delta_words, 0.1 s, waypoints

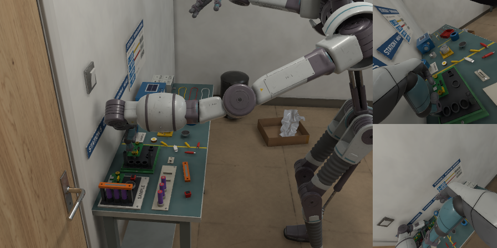R 70 434 1591, -53 51 -67, -62 30 72, 119, tips 21 -14 152, 30 130 154, 6 130 155. L -235 930 1345, 0 100 -1, -3 -1 -100, 14, tips 24 -34 133, 26 -83 135, 9 -55 93. Base. Camera 1807, 0 52 85, 100 1 0

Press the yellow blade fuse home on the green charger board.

R right 0 tipaway 0 L right 7 down 9 away 5 tipaway 0 close 3t500497500i500503500m500500500 B500500500
